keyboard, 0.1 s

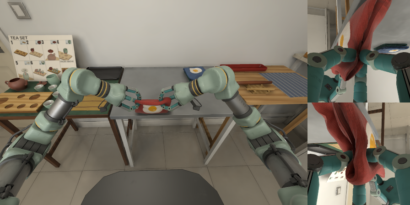R 41 367 417, -69 66 30, -61 -32 -72, 7, tips 0 -12 143, 13 6 144, -7 5 142. L -72 366 415, 67 66 34, -65 31 69, 2, tips 0 9 143, 9 -5 143, -9 -1 142. Base. Camera 486, 0 67 75, 100 0 0

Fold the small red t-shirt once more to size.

R> a1 r2 s1 k2 z8 L> r3 s1 k2 l1 z14
